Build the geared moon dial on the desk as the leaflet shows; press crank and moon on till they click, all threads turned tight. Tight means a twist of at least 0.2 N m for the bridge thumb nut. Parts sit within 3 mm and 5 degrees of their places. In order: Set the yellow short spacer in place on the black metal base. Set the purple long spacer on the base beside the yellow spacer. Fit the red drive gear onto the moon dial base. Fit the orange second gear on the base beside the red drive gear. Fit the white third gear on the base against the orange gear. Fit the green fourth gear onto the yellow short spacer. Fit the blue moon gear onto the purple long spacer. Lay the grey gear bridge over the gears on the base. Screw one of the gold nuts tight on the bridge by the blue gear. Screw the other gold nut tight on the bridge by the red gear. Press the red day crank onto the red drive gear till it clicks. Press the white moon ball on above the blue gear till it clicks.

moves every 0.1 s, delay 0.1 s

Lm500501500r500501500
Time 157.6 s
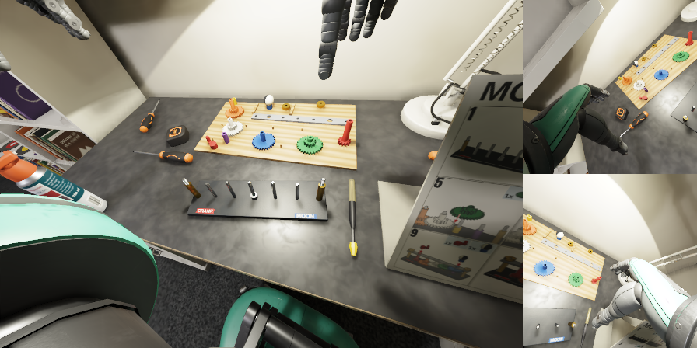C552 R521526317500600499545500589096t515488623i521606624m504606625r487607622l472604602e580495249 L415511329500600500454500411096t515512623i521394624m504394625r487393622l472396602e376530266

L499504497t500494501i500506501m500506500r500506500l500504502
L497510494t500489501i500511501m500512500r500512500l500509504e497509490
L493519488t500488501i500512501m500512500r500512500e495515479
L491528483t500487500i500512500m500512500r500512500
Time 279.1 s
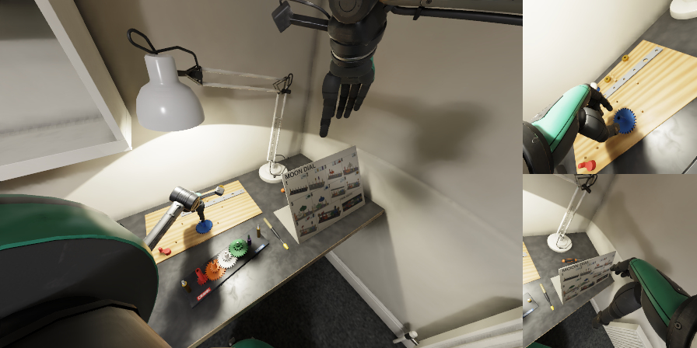C538 R537539343501600499547500588096t515488623i521606624m504606625r487607622l472604602e583505259 L436641365501600500536500407015t515475624i515432625m507457574r490460566l478461559e415601261

L496517502
L499509500
L500503500
hold
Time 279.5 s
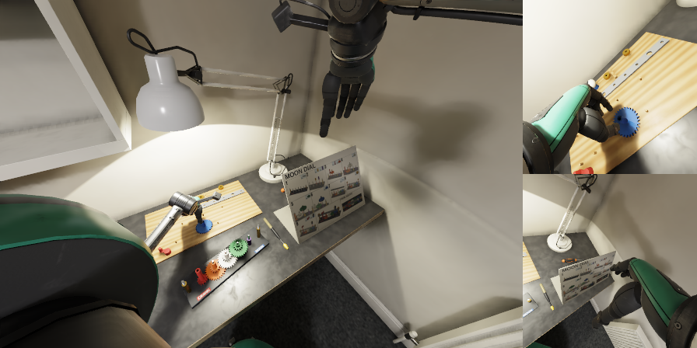C538 R537539343501600499547500588096t515488623i521606624m504606625r487607622l472604602e583505259 L433648367500600500536500407015t515475624i515432625m507457574r490460566l478461559e415601262

L500500500
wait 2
L501505499
L502510499e499500500
L501514499
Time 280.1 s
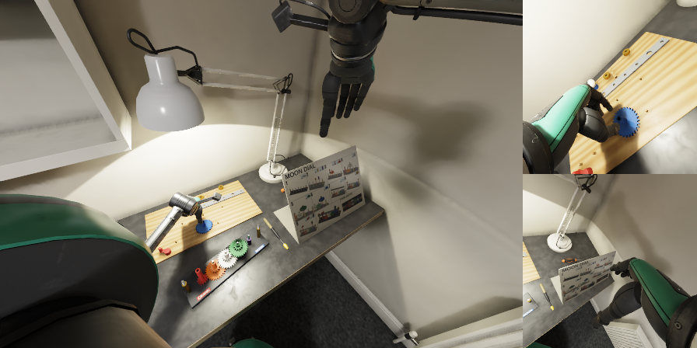C538 R537539343501600499547500588096t515488623i521606624m504606625r487607622l472604602e583505259 L433649367500600500536500407015t515475624i515432625m507457574r490460566l478461559e416601262

L500515500t500498500i500503500
L500514500t500496500i500505500
L501510500t500496500i500505500
L501505499t500496500i500505500
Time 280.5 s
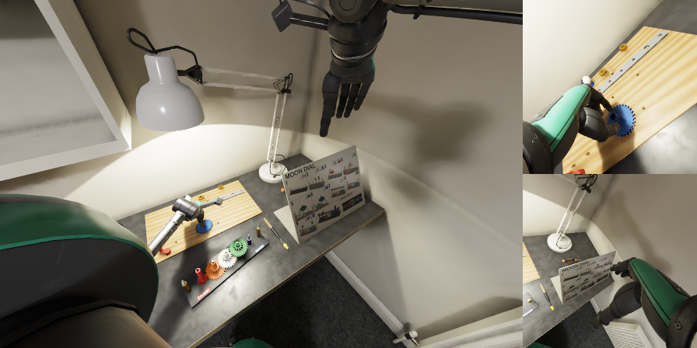C538 R537539343501600499547500588096t515488623i521606624m504606625r487607622l472604602e583505259 L433654367500600500536500407012t515473624i515434625m507457574r490460566l478461559e416601262

Lt500496500i500505500
Li501505500
L500500500t500496500i501506500
Lt500501500i500501500
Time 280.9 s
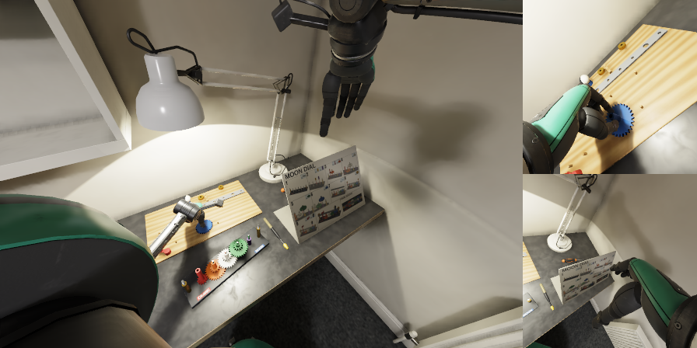C538 R537539343501600499547500588096t515488623i521606624m504606625r487607622l472604602e583505259 L433656367500600500536500407005t515469624i515440626m507457574r490460566l478461559e416602261

Lt500495499i500505498m500500499
Lt501490497i501509496m500500497r500500497l501500497
Lt501487496i502512496
Lm500500497r500500497
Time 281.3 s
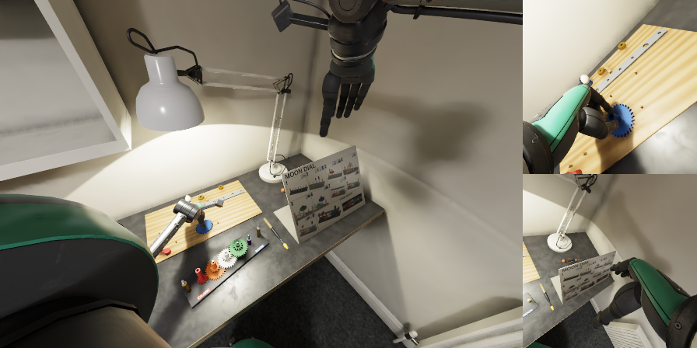C538 R537539343501600499547500588096t515488623i521606624m504606625r487607622l472604602e583505259 L433656367500600500536500407003t515468624i516443625m507457573r490460565l478461559e416602261

Lt502487496m500500497r500500497l501500498
L500498500i502512496m500500497l501499498
L500494500t502488497m500500497r500500497l500500498
L500487500m500500497r500500497l500500498
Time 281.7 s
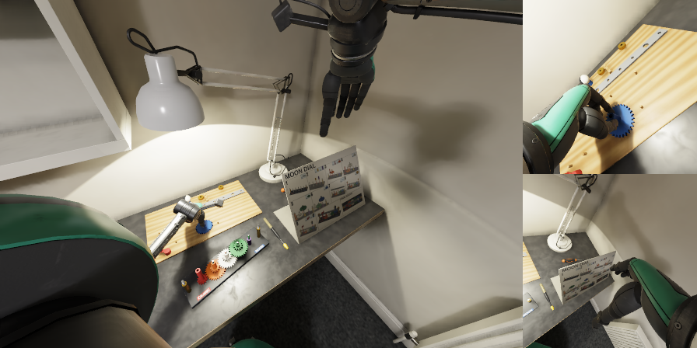C538 R537539343501600499547500588096t515488623i521606624m504606625r487607622l472604602e583505259 L433656367500600500536500407002t515467624i516443625m507456570r490460561l479461556e416602261

L500480500
L501474500m500500497r500499498l500499498
L505466498
L511461496t503488496m500500497r500499498l500499498
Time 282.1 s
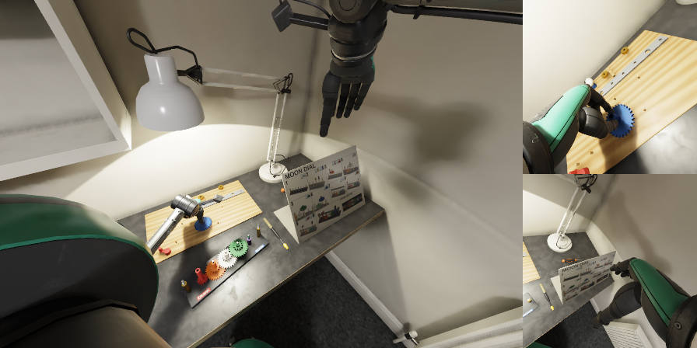C538 R537539343501600499547500588096t515488623i521606624m504606625r487607622l472604602e583505259 L433649366500600500537500407002t515467624i516443625m507456566r490460558l479460553e415601261

L519464492
L527471489
L537482484m500499499r499498499l500499499e507504502
L544490482
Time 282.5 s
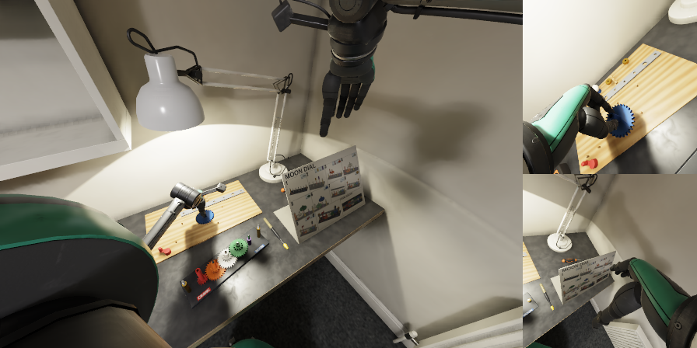C538 R537539343501600499547500588096t515488623i521606624m504606625r487607622l472604602e583505259 L441634363500600500537500407002t515467624i516443625m507456563r490459556l478459551e416601262

L548496480499501500500
L549498480
L550499479
L549499480
